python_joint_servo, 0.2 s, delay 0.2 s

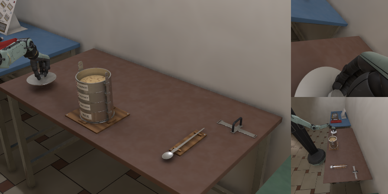R joints -86 34 50 -7 -48 10, 125 721 75, 0 0 -100, 20 98 0, 26, tips 19 31 149, 30 76 150, 8 77 150, -13 51 67. Torso joints 753. Base. Camera 903 -1129 999, -9 87 -49, 100 9 -2
arm.servo_j([-1.505, 0.602, 0.874, -0.114, -0.834, 0.183])
arm.gripper.move(0.026)
arm.move_thumb(0.019, 0.031, 0.149)
arm.move_index(0.030, 0.076, 0.150)
arm.move_middle(0.008, 0.077, 0.150)
arm.move_ring(-0.013, 0.051, 0.067)
torso.move(0.753)
base.move(0.000, 0.000, 0.000)

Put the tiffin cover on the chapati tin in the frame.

arm.servo_j([-1.445, 0.499, 1.174, -0.072, -1.029, 0.126])
arm.gripper.move(0.012)
arm.move_thumb(0.020, 0.042, 0.146)
arm.move_index(0.030, 0.071, 0.149)
arm.move_middle(0.008, 0.072, 0.148)
arm.move_ring(-0.013, 0.051, 0.068)
